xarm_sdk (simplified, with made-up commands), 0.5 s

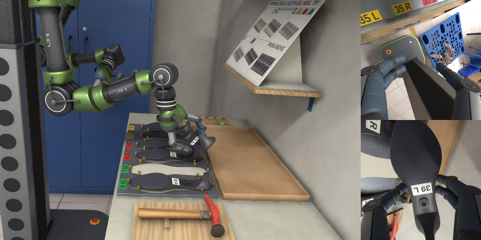R 538 -306 926, 69 15 -71, 64 34 69, 53, tips 0 -35 145, 12 36 146, -12 34 146. L 197 26 932, -3 -42 -91, -43 -81 39, 58, tips 0 39 146, 12 -37 147, -12 -37 147. Base. Camera 374 -1227 1321, 12 94 -33, 99 -9 9
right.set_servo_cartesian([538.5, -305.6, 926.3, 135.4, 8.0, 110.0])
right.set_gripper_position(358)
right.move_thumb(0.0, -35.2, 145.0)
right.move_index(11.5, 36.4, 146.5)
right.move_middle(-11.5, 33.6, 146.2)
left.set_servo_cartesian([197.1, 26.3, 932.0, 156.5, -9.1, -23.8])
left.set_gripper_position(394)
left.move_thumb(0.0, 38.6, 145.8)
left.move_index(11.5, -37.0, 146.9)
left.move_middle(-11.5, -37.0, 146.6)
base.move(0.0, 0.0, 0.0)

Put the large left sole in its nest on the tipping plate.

right.set_servo_cartesian([505.9, -304.2, 948.6, 155.1, 21.2, 139.6])
right.set_gripper_position(257)
right.move_thumb(0.0, -20.3, 142.5)
right.move_index(11.5, 19.2, 143.4)
right.move_middle(-11.5, 25.0, 144.9)
left.set_gripper_position(393)
left.move_thumb(0.0, 38.5, 145.8)
left.move_index(11.5, -37.5, 146.9)
left.move_middle(-11.5, -36.5, 146.5)
base.move(-0.1, 0.0, 0.0)
